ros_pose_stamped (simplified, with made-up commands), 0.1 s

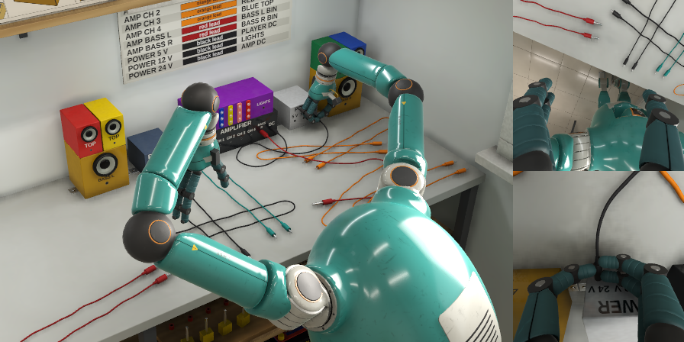R 559 -608 25, 16 -3 -99, 32 95 2, 4, tips 0 -12 131, 12 8 131, -12 10 132. L 371 167 258, 0 0 -100, 0 -100 0, 126, tips 0 75 145, 12 -74 147, -12 -74 147. Base. Camera -492 1192 1231, 48 -68 -56, -81 -59 2
right_pose: {position: {x: 0.5593, y: -0.6077, z: 0.0250}, orientation: {x: 0.161, y: 0.984, z: -0.004, w: 0.080}}
right_gripper: {position: 0.0035}
right_thumb: {thumb_x: 0.0000, thumb_y: -0.0117, thumb_z: 0.1306}
right_index: {index_x: 0.0115, index_y: 0.0081, index_z: 0.1309}
right_middle: {middle_x: -0.0115, middle_y: 0.0097, middle_z: 0.1320}
left_pose: {position: {x: 0.3710, y: 0.1673, z: 0.2583}, orientation: {x: 1.000, y: 0.000, z: 0.001, w: 0.000}}
left_gripper: {position: 0.1261}
left_thumb: {thumb_x: 0.0000, thumb_y: 0.0751, thumb_z: 0.1454}
left_index: {index_x: 0.0115, index_y: -0.0740, index_z: 0.1466}
left_middle: {middle_x: -0.0115, middle_y: -0.0740, middle_z: 0.1466}
base: {forward: 0.0000, left: 0.0000, turn_left: 0.000}

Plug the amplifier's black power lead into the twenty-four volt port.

right_pose: {position: {x: 0.5689, y: -0.6091, z: 0.0260}, orientation: {x: 0.161, y: 0.983, z: -0.003, w: 0.090}}
right_gripper: {position: 0.0000}
right_thumb: {thumb_x: 0.0000, thumb_y: 0.0033, thumb_z: 0.1196}
right_index: {index_x: 0.0115, index_y: -0.0029, index_z: 0.1239}
right_middle: {middle_x: -0.0115, middle_y: -0.0043, middle_z: 0.1230}
left_pose: {position: {x: 0.3722, y: 0.1666, z: 0.2578}, orientation: {x: 1.000, y: 0.000, z: 0.000, w: 0.000}}
base: {forward: 0.0002, left: -0.0001, turn_left: 0.000}
